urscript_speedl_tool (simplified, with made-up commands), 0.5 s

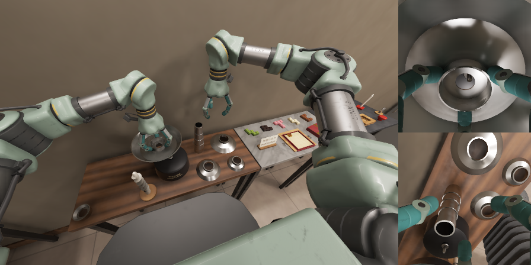R 66 354 468, 0 100 0, 30 0 -95, 68, tips 0 -42 147, 36 21 147, -36 21 147. L -170 421 346, -1 100 -1, -30 0 96, 56, tips 0 37 147, 31 -18 146, -31 -18 146. Base. Camera 607, 0 72 69, 100 0 0

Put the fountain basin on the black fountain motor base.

right: speedl(in_tool([0.000, 0.000, 0.000, 0.00, 0.00, 0.00]), a=5)
right: rq_move(132)
right: set_thumb([0.000, 0.000, 0.000])
right: set_index([0.000, 0.000, 0.000])
right: set_middle([0.000, 0.000, 0.000])
left: speedl(in_tool([-0.035, -0.010, 0.070, 0.00, 0.00, 0.00]), a=5)
left: rq_move(181)
left: set_thumb([0.000, 0.000, 0.000])
left: set_index([0.000, 0.000, 0.000])
left: set_middle([0.000, 0.000, 0.000])
set_base([0.000, 0.000, 0.000])
